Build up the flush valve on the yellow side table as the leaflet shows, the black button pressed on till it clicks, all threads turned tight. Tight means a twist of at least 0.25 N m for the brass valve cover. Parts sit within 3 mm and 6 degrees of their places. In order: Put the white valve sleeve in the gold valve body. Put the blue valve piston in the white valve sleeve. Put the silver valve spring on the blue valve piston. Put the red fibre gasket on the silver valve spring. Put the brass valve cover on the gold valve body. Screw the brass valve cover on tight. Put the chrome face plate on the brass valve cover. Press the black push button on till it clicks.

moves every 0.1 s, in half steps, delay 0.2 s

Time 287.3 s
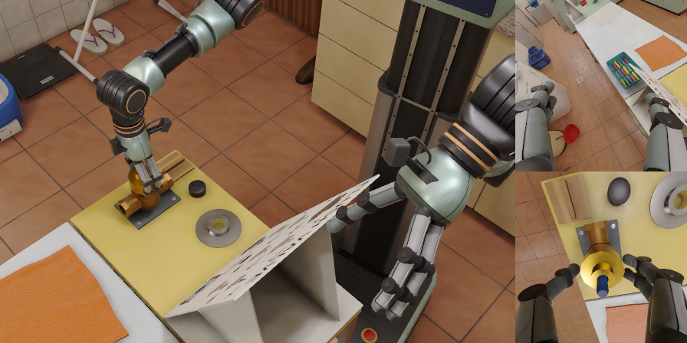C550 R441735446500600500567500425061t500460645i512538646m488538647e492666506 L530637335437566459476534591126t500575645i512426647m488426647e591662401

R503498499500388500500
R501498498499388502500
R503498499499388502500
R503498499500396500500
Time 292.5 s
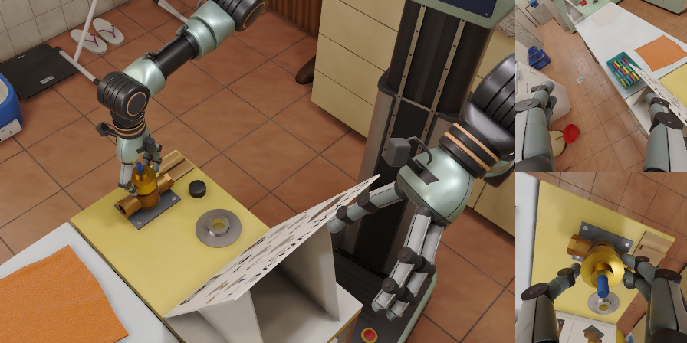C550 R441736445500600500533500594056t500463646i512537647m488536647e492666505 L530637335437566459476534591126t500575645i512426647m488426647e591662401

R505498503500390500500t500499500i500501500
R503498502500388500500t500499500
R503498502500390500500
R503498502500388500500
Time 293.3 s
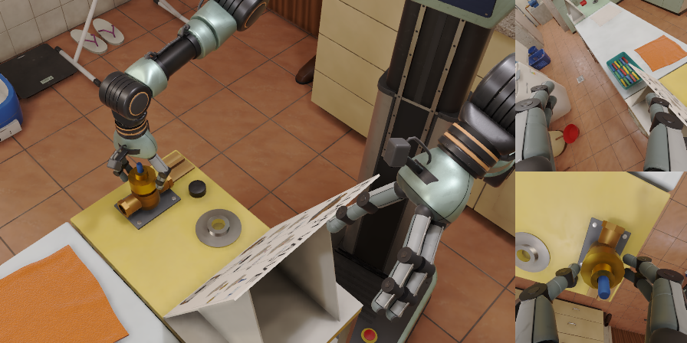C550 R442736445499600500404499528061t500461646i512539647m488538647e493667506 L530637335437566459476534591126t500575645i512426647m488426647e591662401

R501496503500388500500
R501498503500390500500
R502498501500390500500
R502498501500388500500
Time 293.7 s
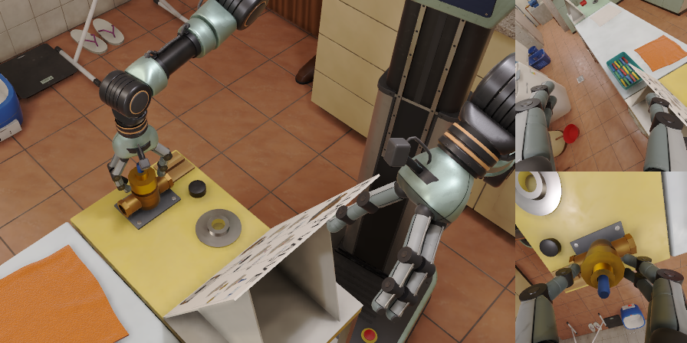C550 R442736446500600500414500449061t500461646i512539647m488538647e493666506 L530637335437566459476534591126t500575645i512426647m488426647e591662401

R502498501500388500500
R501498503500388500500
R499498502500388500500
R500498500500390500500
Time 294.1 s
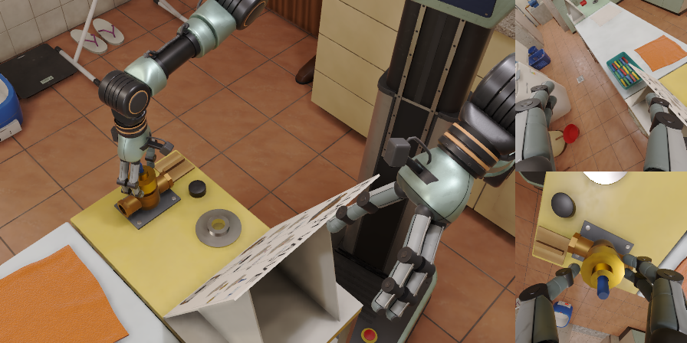C550 R442736446500600500480500402061t500461646i512539647m488538647e493666506 L530637335437566459476534591126t500575645i512426647m488426647e591662401

R501498498500388500500
R503498499500388500500
R502496501500388500500
R500496500500390500500
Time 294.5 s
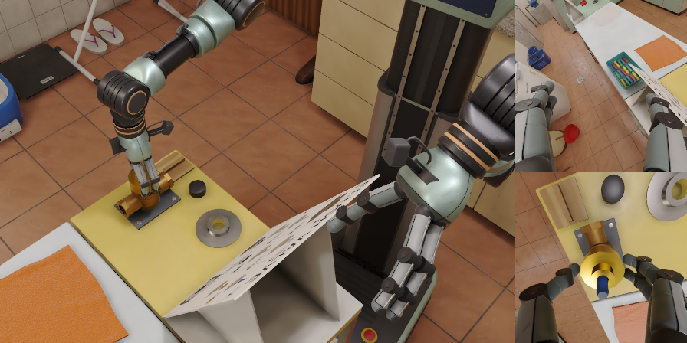C550 R441736446500600500559500419061t500461646i512539647m488538647e492666506 L530637335437566459476534591126t500575645i512426647m488426647e591662401

R501498498500388500500
R503498499500388500500
R503498499499390502500
R503498499499390502500
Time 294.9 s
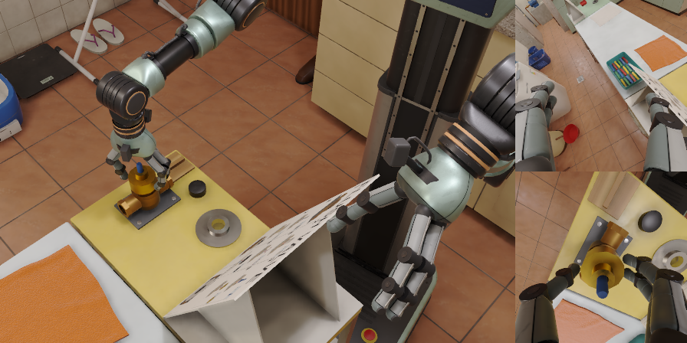C550 R441736445500600501599500489061t500461646i512539647m488538647e492666505 L530637335437566459476534591126t500575645i512426647m488426647e591662401

R503498499500394500500
R503498499500434500500
hold
R502498501
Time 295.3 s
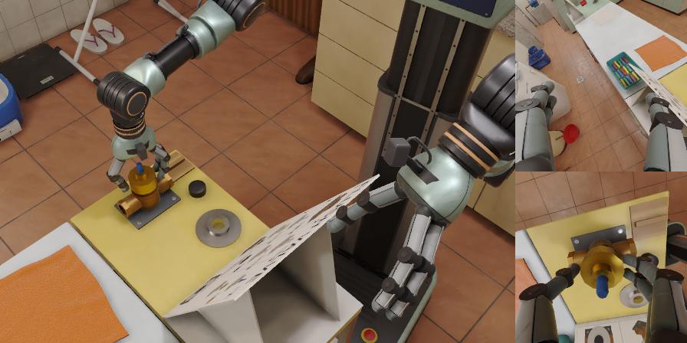C550 R441736445500600500579500561061t500461646i512539647m488538647e492666505 L530637335437566459476534591126t500575645i512426647m488426647e591662401

hold
Rt500504500i500496500m500496500
R502496501500504500500t500505500i500495500m500495500
R502496501500506500500t500505500i500495500m500495500
R502498501500508500500t500505500i500495500m500495500
R502498501500516500500t500506499m500495499
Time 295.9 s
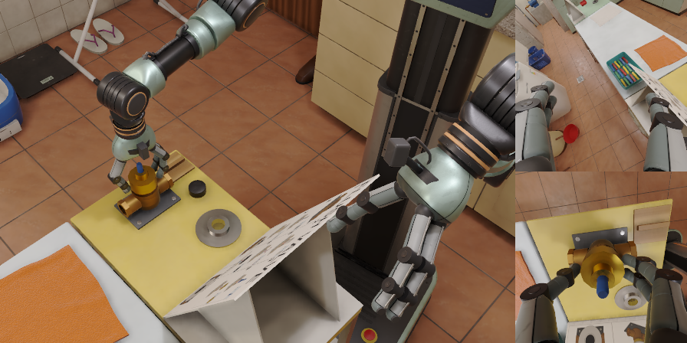C550 R441736445500600500578500563056t500463646i512536647m488536647e492666505 L530637335437566459476534591126t500575645i512426647m488426647e591662401

R502498501500550500500t500520495i500485497m500485497
R502498501500590500500t500532488i500475493m500475493
R501498503500608500500t500535486i500472492m500472492
R502498504500614500500t500536486i500471492m500471492
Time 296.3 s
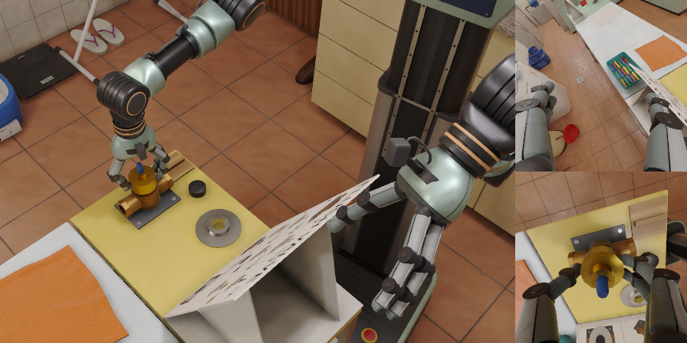C550 R441736445500600500588500548051t500466645i512534647m488534647e492666505 L530637335437566459476534591126t500575645i512426647m488426647e591662401

R502496504500612500500i500471491
R503496502500612500500m500471491
R505496503502610501500
R505496503502614501500
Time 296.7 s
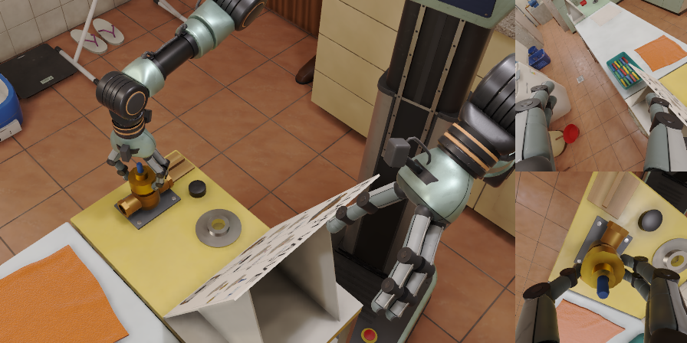C550 R441736445501600500595499468049t500467645i512534646m488533646e492666506 L530637335437566459476534591126t500575645i512426647m488426647e591662401

R505496503500612500500
R505496503500612500500
R504496501500612500500
R504496501502614501500
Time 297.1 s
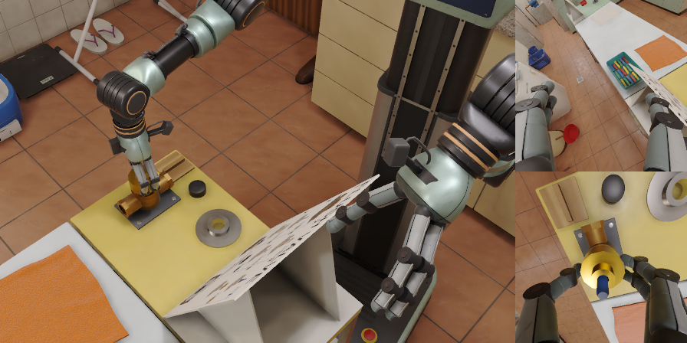C550 R441736446500600500541500409049t500467645i512534646m488533646e492666506 L530637335437566459476534591126t500575645i512426647m488426647e591662401

R504496501500612500500
R504496501500612500500
R504496501500612500500
R504496498500614500500
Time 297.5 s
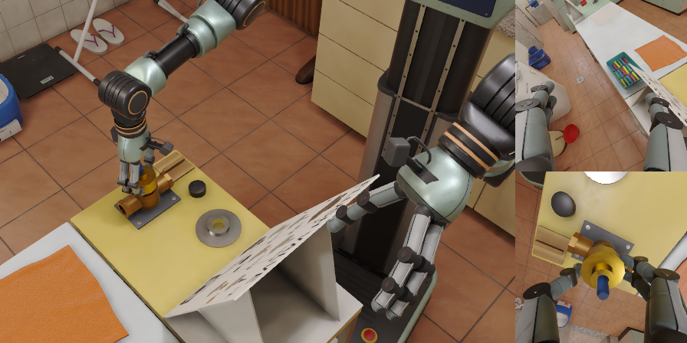C550 R441736446500600500460500408049t500467645i512534646m488533646e493666506 L530637335437566459476534591126t500575645i512426647m488426647e591662401

R504496498500614500500
R503496499501612498500
R503496499501612498500
R503496499500612500500
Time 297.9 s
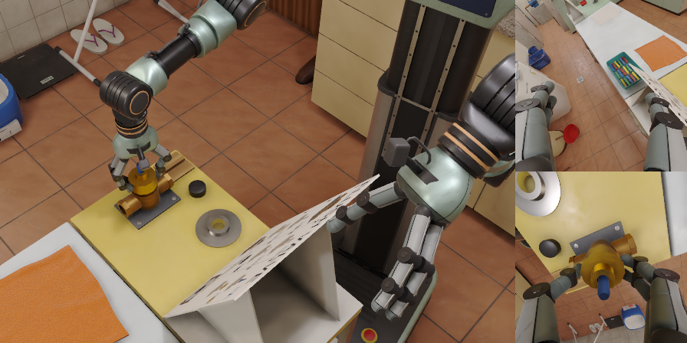C550 R442736446500600499405499468049t500467645i512534646m488533646e493667506 L530637335437566459476534591126t500575645i512426647m488426647e591662401

R503496499500600500500
R501496498500584500500
R501496498500572500500
R502496501500558500500
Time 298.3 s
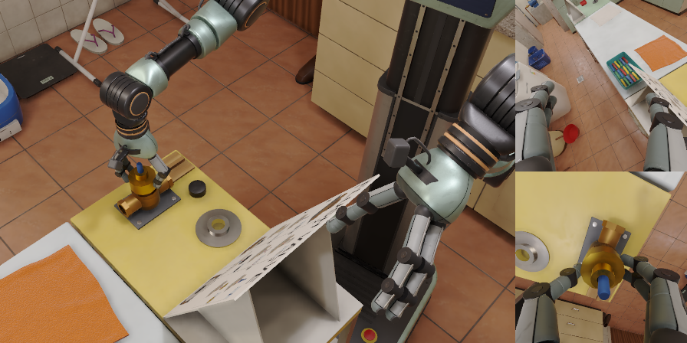C550 R442736445500600500410500545049t500467645i512534646m488533646e493667506 L530637335437566459476534591126t500575645i512426647m488426647e591662401

R502496501500548500500
R502496501500540500500
R502496501498532499500
R502496501498526499500
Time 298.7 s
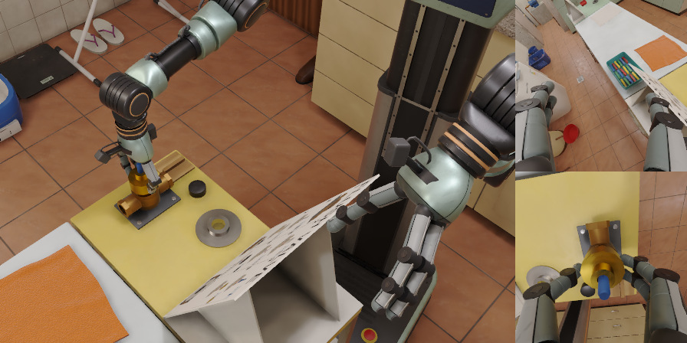C550 R442736445499600500439499580049t500467645i512534646m488533646e493667505 L530637335437566459476534591126t500575645i512426647m488426647e591662401

R502496501500516500500
hold
hold
Rt500527492i500478495m500478495
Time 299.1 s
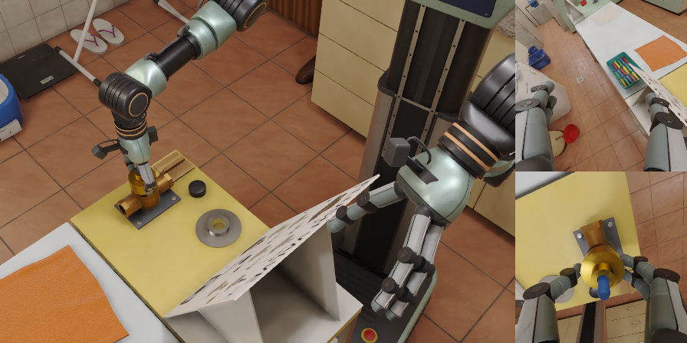C550 R442736445500600500453500588049t500467645i512534646m488533646e493667505 L530637335437566459476534591126t500575645i512426647m488426647e591662401

R502494501t500509498i500492499m500492499
Rt500499500i500501500m500501500
R502490501t500498500i500502500m500502500
R502474501496502502500t500498500i500503500m500503500
R504458501492500505500t500497500i500504500m500504500
R509440501488500507500t500495500i500505500m500505500
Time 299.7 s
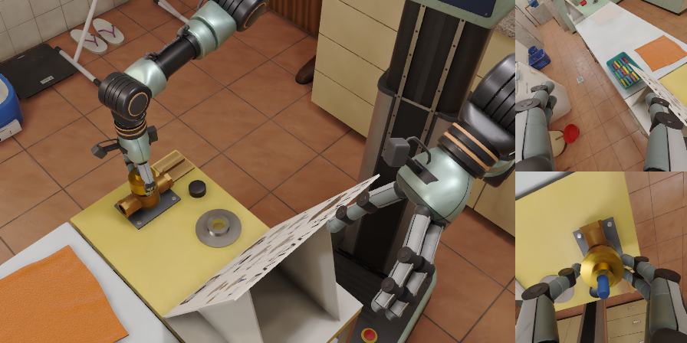C550 R442735445500600500454500589054t500464645i512535646m488535647e493667505 L530637335437566459476534591126t500575645i512426647m488426647e591662401

R517426499485498509500t500495500i500503500m500503500
R545436486482496510500t500497500
R573458476481496511500
R590478468482496512500
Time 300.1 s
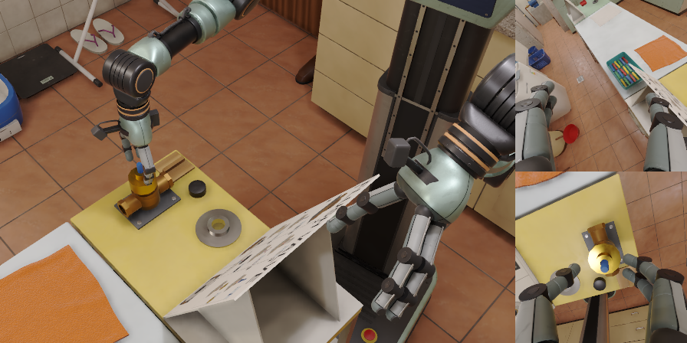C550 R443723444494600492453504588062t500460645i512540646m488540647e492664515 L530637335437566459476534591126t500575645i512426647m488426647e591662401

R598494464482494512500
R595508464481496514500
R593518467480496513500
R582536473482496512500
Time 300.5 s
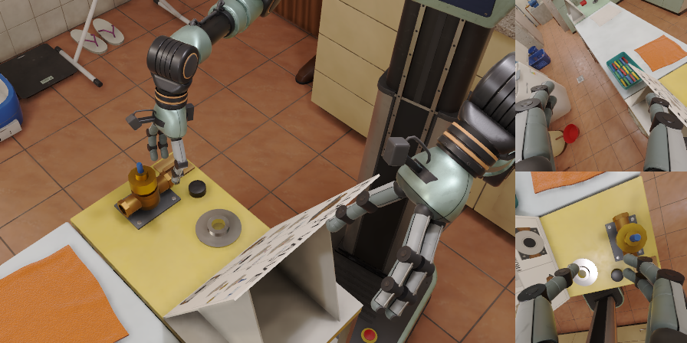C550 R460718438486597478449512585063t500459645i512540646m488540647e507669519 L530637335437566459476534591126t500575645i512426647m488426647e591662401

R567558477482496512500
R551574483482496512500
R535578490482496512500
R519568496486496510500
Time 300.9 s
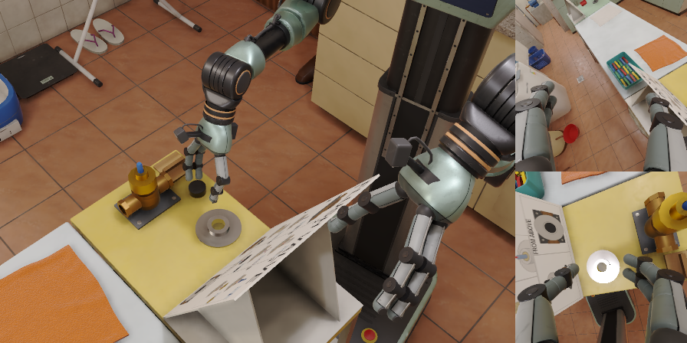C550 R477726431478591465446518582063t500459645i512540646m488540647e535671517 L530637335437566459476534591126t500575645i512426647m488426647e591662401

R511558502490498508500
R503544502
R502532501496500502500
R502514501
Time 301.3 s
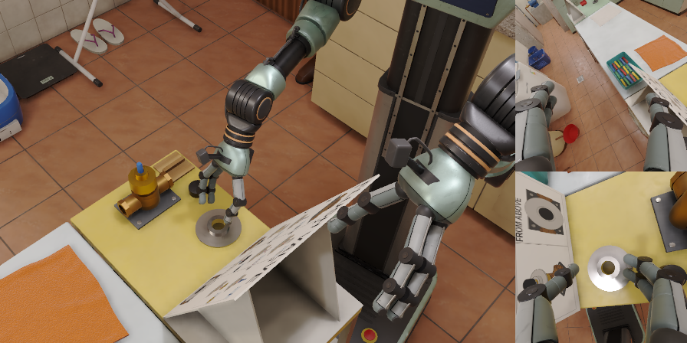C550 R482741429472585456442522578063t500459645i512540646m488540647e543669517 L530637335437566459476534591126t500575645i512426647m488426647e591662401

hold
R502498501
hold
hold
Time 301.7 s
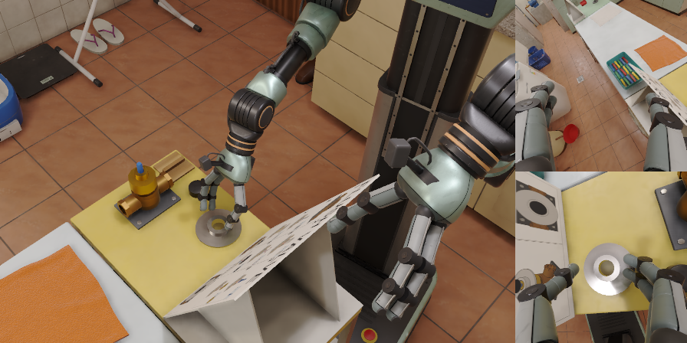C550 R482745429471584454442522578063t500459645i512540646m488540647e543670517 L530637335437566459476534591126t500575645i512426647m488426647e591662401

hold
R499500502
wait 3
R502500501504500498500t500504500i500497500m500497500
R502504501512500493500t500513498i500490499m500490499
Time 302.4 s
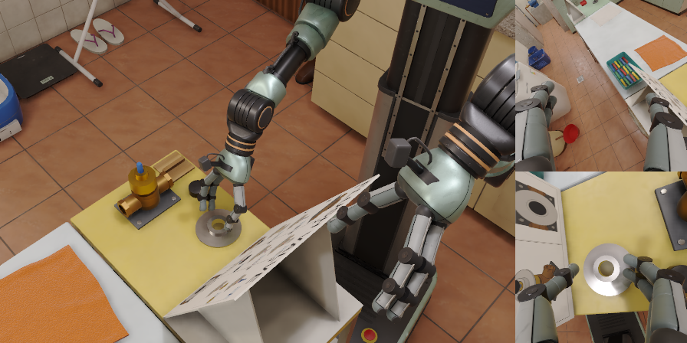C550 R482746429471584454442522578063t500459645i512540646m488540647e542670517 L530637335437566459476534591126t500575645i512426647m488426647e591662401

R500506500517500489500t500506500i500495500m500495500
R499506497519500489500t500499500i500500501m500500501
R501508498519500489500t500494501i500504500m500504500
R501508498519500489500i500503500m500503500
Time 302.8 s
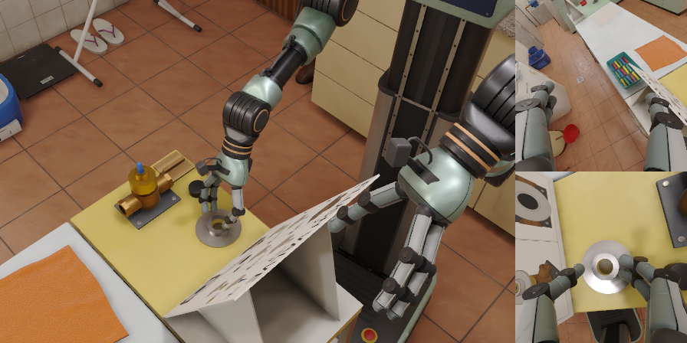C550 R482747429476589462443519580049t500467645i512534646m488534646e541671514 L530637335437566459476534591126t500575645i512426647m488426647e591662401

R500506500518498488500
R500506500518500488500
R498508499519500489500
R499508497519500489500
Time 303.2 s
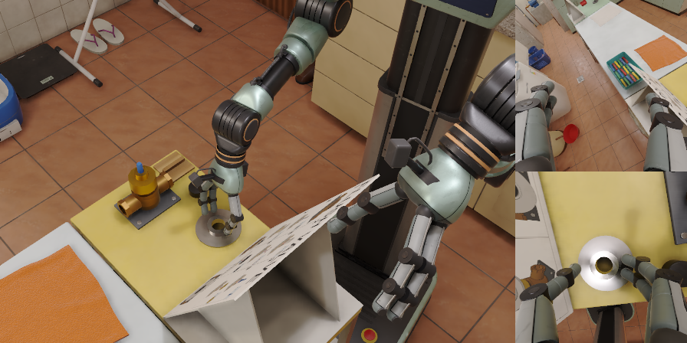C550 R482749429485596475444513582058t500462645i512537646m488537647e536673507 L530637335437566459476534591126t500575645i512426647m488426647e591662401

R499508497519500489500
R500508500518500488500
R498506499518500488500
R498508499519500489500
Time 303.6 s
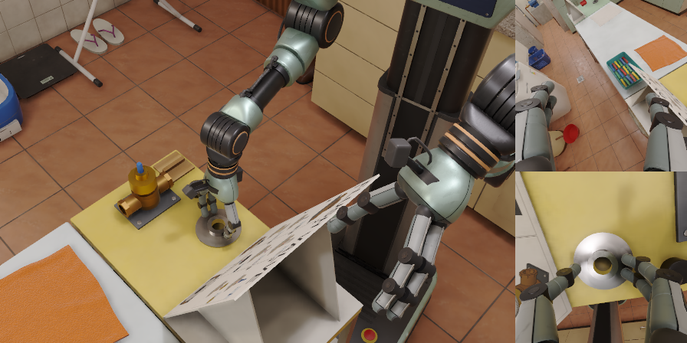C550 R482751428493599489445506583058t500462645i512537646m488537647e531674499 L530637335437566459476534591126t500575645i512426647m488426647e591662401

R501506498514500493500
hold
hold
hold
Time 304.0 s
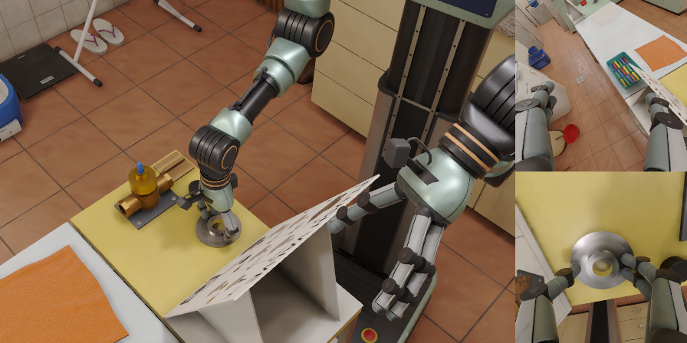C550 R482753428500600500445500584058t500462645i512537646m488537647e526674492 L530637335437566459476534591126t500575645i512426647m488426647e591662401

hold
R501500503t500504500i500496500m500496500
R499502502t500505500i500495500m500495500
hold
